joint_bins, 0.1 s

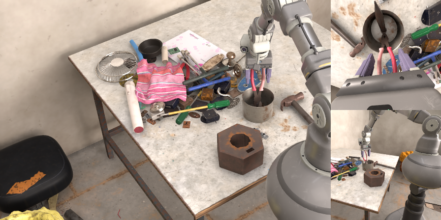R joints -30 62 -5 83 6 33 12, 544 256 843, 5 0 -100, -20 98 -1, 67. Torso joints 195. Camera -1004 129 2104, 70 24 -67, 25 -97 -8

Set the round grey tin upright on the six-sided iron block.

128 127 132 132 124 126 119 83 128
